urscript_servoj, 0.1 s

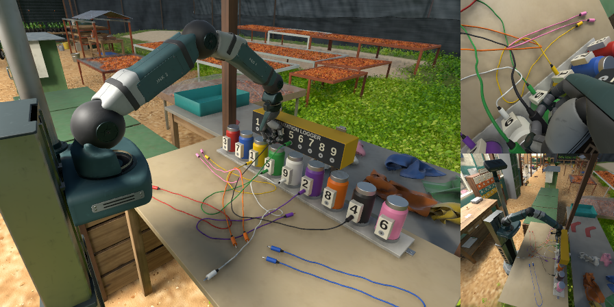R joints -11 55 69 50 -97, 687 85 1072, 27 -56 -78, -17 78 -61, 0, tips 17 36 106, 19 58 108, 6 41 64. Torso joints 820. Base. Camera 5 -672 1540, 46 76 -46, 85 -52 0
servoj([-0.1902, 0.9516, 1.1977, 0.8734, -1.6855])
rq_move(255)
set_thumb([0.017, 0.036, 0.106])
set_index([0.019, 0.058, 0.108])
set_middle([0.006, 0.041, 0.064])
set_torso([0.820])
set_base([0.000, 0.000, 0.0000])

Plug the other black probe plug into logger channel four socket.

servoj([-0.1912, 0.9672, 1.1708, 0.8848, -1.6851])
set_thumb([0.020, 0.057, 0.092])
set_index([0.023, 0.039, 0.095])
set_middle([0.005, 0.041, 0.064])
